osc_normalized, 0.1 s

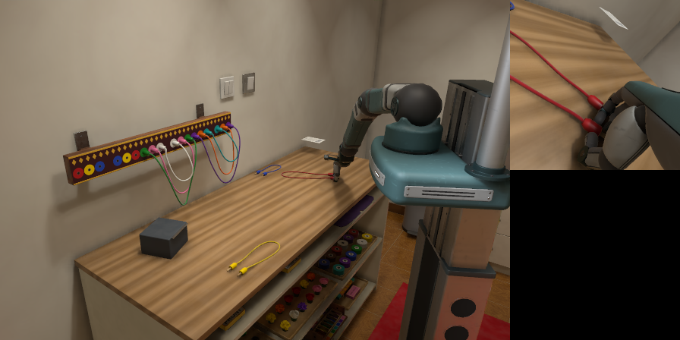R 176 -705 797, 14 -2 -99, -5 -100 1, 7, tips 18 31 105, 18 62 106, 6 43 74. Base. Camera 343 984 1506, 12 -92 -37, -99 -13 0

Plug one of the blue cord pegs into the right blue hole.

[0.000, 0.000, 0.000, 0.000, 0.000, 0.000, 0.76, 0.000, 0.000, 0.000, 0.000, 0.000, 0.000, 0.000, 0.000, 0.000, 0.000, 0.000, 0.000]
